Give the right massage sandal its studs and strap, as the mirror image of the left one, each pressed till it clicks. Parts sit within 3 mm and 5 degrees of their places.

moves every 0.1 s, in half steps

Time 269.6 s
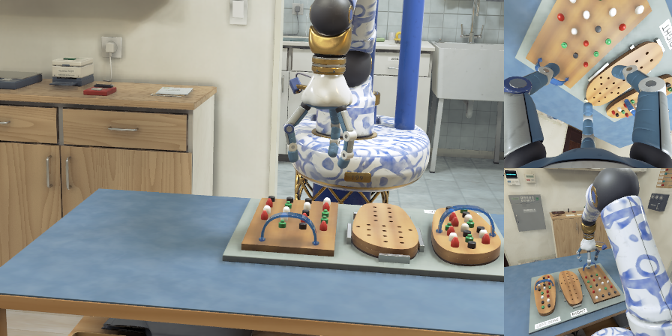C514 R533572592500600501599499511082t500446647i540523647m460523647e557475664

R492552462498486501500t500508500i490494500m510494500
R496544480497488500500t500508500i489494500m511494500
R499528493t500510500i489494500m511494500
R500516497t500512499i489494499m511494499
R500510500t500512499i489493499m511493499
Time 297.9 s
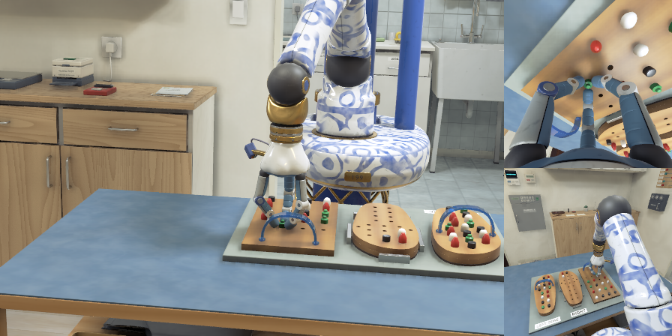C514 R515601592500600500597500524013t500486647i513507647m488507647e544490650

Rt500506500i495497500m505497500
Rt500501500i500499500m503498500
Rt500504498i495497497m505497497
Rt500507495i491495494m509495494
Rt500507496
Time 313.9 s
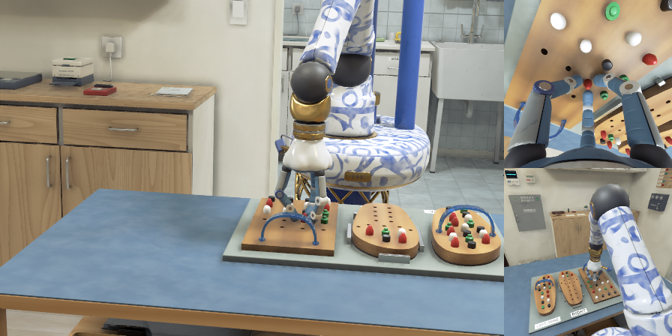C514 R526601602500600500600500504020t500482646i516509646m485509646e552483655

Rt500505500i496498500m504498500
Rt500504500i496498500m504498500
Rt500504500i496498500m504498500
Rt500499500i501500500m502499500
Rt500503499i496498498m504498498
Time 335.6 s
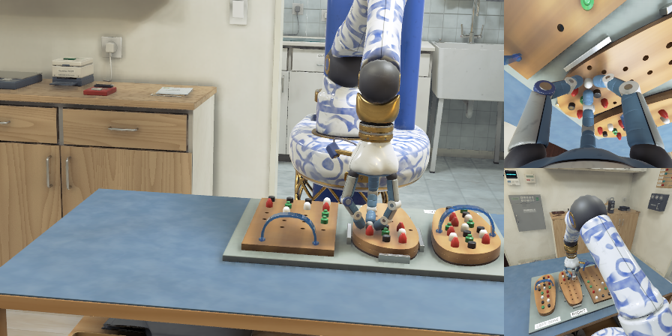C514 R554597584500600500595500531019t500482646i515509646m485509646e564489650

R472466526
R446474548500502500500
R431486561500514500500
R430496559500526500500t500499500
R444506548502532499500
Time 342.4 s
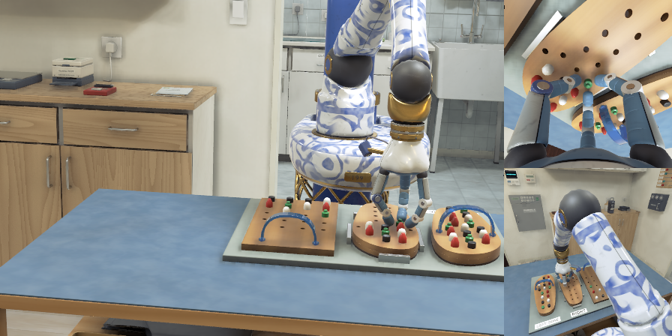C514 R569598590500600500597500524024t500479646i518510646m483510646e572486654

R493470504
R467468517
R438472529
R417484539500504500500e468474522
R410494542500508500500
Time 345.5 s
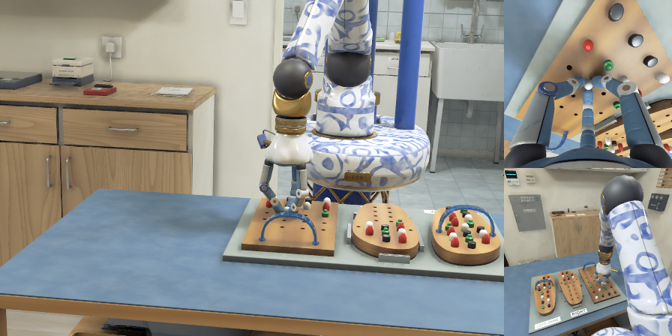C514 R518601613500600500600501507013t500486647i513508646m487507646e548479660

Rt500503500i499499500m504498500
Rt500499500i501500500m504498500
Rt500503498i496497498m503498498
Rt500507497i492495496m507496496
R500498500t500508497i490495496
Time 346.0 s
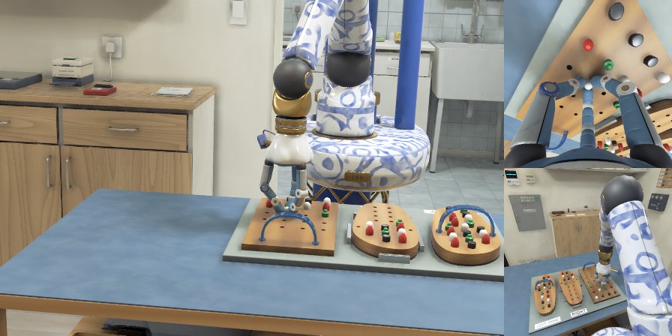C514 R518601613500600500600500507010t500488646i512507646m489506646e548479660

R501488502i492495496m507496496
R503468500
R504450499
R522448489500498500500
R549462474502492499500
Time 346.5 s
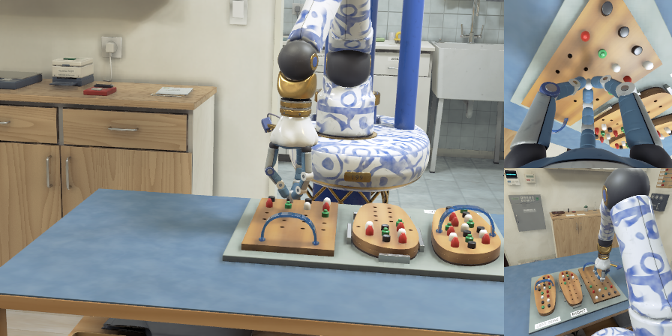C514 R522592612500600500600500509009t500488647i512507647m489506646e550475664

R574478461502486499500e537500497
R589492453500484500500e543508489
R595498451500484500500e542512485
R595500451500486500500e538514483
R592500454499486498500e537516482
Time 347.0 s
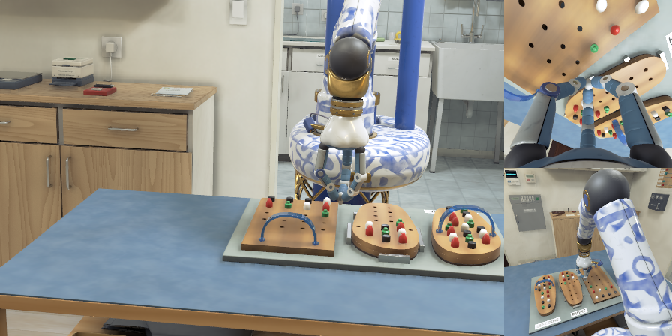C514 R545590599499600500597500522009t500488647i512507647m489506646e560477662

R592500454499484498500
R582502457499484498500
R565508466500484500500
R544512478500488500500
R521512490
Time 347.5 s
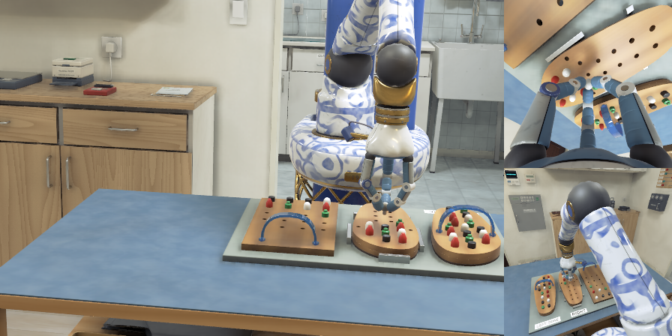C514 R562592591499600500594500534009t500488647i512507647m489506646e568482657

R503512497
R497508500499500498500
hold
hold
hold
hold
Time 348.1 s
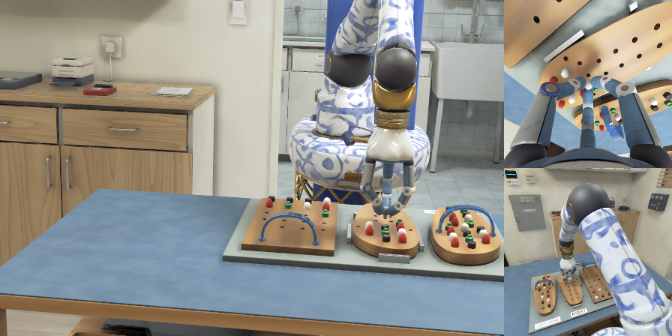C514 R562593591500600500594500534009t500488647i512507647m489506646e568483656

R498508501
R498516501
R498518501
R500516500
R500514500
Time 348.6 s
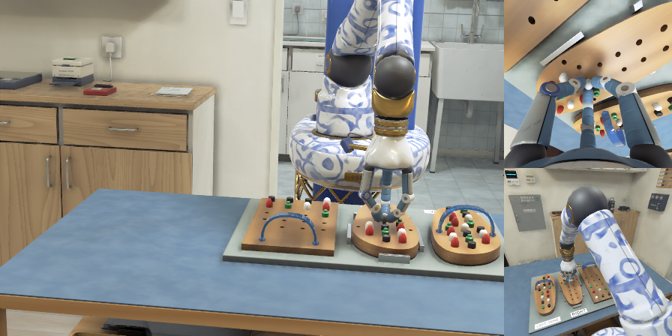C514 R562597591500600500594500535009t500488647i512507647m489506646e568484655

R500512500
hold
R500502500
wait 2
Rt500505497i494496496m505497497
Rt500502499i498499499m502499499
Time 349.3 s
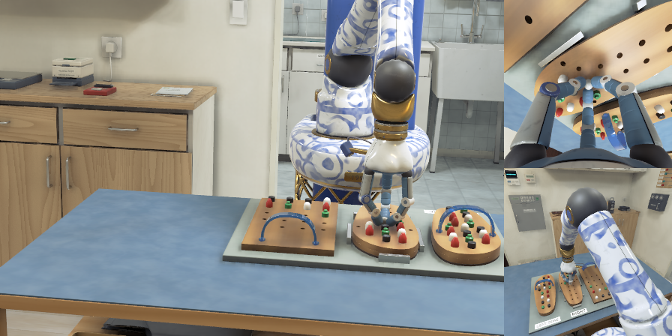C514 R562598591500600500594500534009t500488647i512507646m489506646e568485654

Rt500499500i501500500m499500500
Rt500499500i501501500m499501500
Rt500498500i502501500m498501500
Rt500498500i502501500m498501500
Rt500496500i503502500m496502500
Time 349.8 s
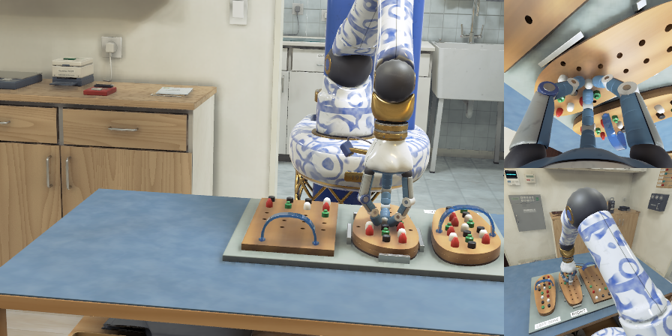C514 R562598591500600500594500534015t500485647i514509647m487507646e568485654

Rt500496500i502501500
hold
hold
R500496500
R498482501
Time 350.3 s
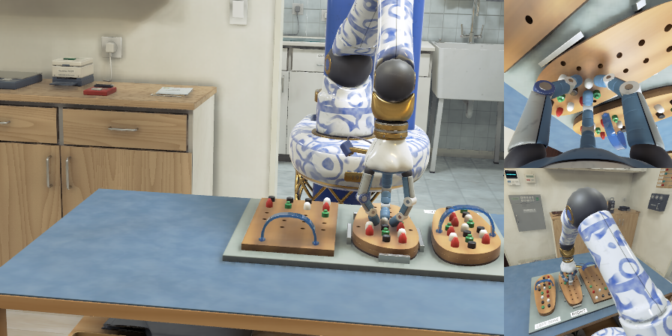C514 R562598591500600500594500534021t500481647i516510647m484509646e568485654

R494470505
R474468525
R448476547
R431486561500502500500
R423494567500504500500e472468535
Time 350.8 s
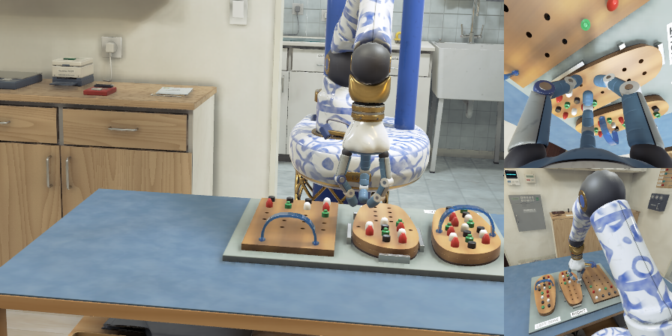C514 R551592601500600499594500533021t500481647i516510647m484509646e563477661

R423500570501504502500
R423500570503504500500
R423500570503504500500
R422500569500506500500
R422500569501506502500
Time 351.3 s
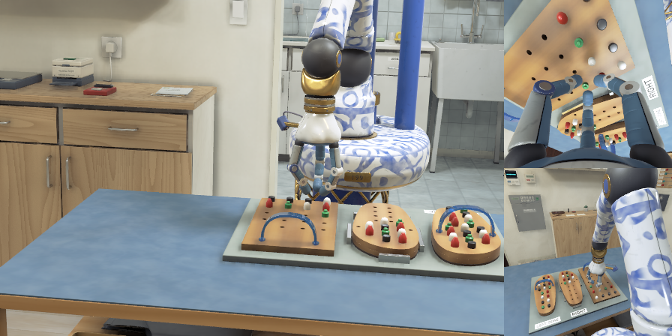C514 R530592619501600499596500529021t500481647i516510647m484509646e554471670

R422498569501504502500
R427500565501504502500
R434500561500506500500
R448506547
R462512532501504502500
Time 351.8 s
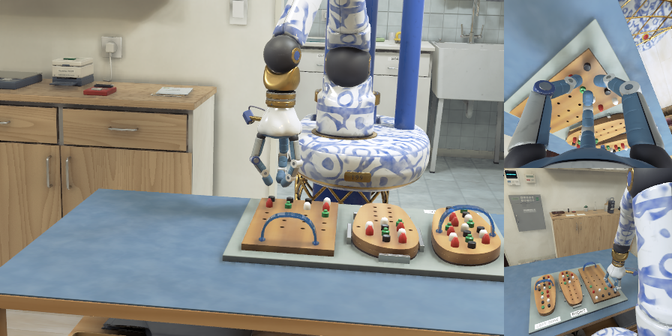C514 R514593634501600499597500526021t500481647i516510647m484509646e545468677

R482514516
R494512505e502506487
R500508500
R500506500
hold
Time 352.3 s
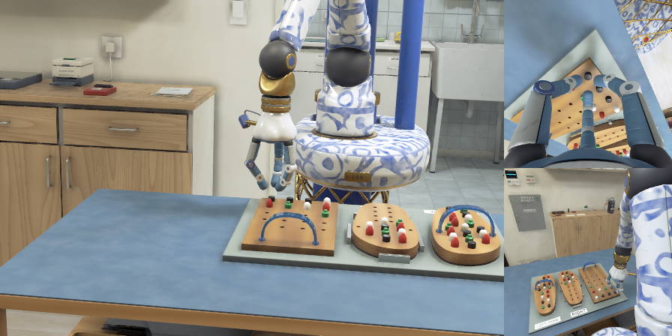C514 R512595636500600500597500525021t500481647i516510647m484509646e545469675

hold
hold
R500512500
R498524501
R498528501
R500526500
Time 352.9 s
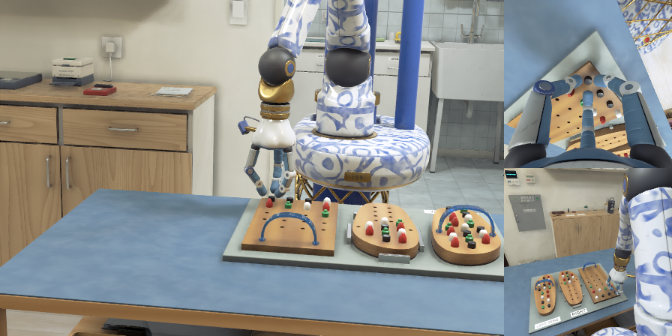C514 R512599636500600500597500525021t500481647i516510647m484509646e543471672

R500518500
R500510500
R500504500
hold
hold
Rt500505500i497497500m504498500
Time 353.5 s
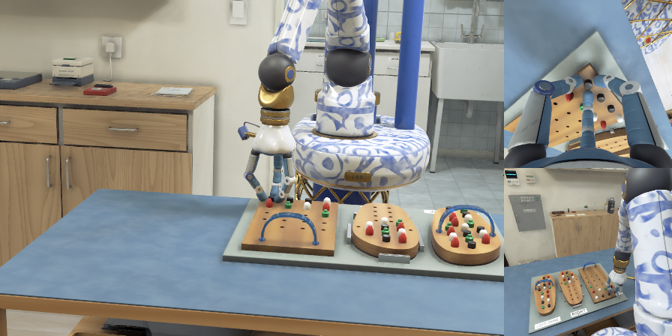C514 R512601636500600500597500525021t500482647i516510646m484509646e542472671

hold
Rt500505500i496497500m504498500
Rt500505500i496498500m504498500
Rt500505500i496498500m504498500
Rt500501500i499500500m501500500
Rt500503498i495497497m505497497
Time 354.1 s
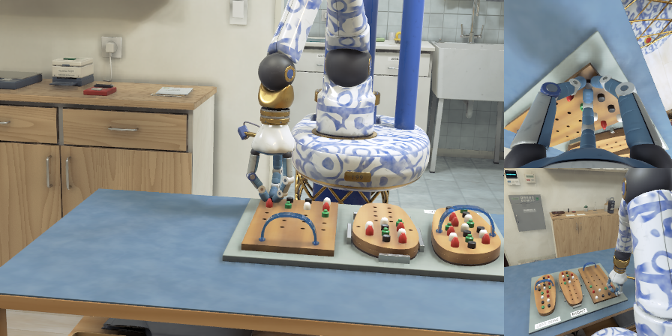C514 R512601636499600500597501525010t500488647i512507647m488507647e542472671

Rt500506496i491495495m508495495
R501498502i492495495
R501486502
R502466499i493496496
R502448496
